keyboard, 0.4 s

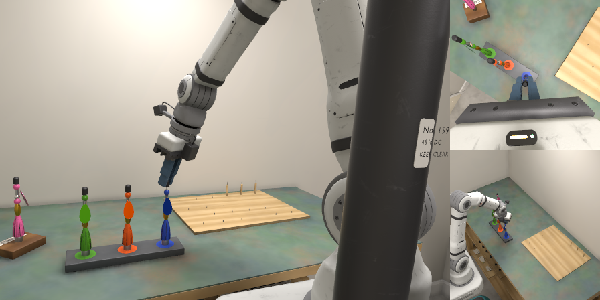R -131 194 737, -31 94 16, 48 1 88, 11. Base. Camera 376, 1 15 99, 100 -6 0

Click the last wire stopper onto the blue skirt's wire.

> f5 x11
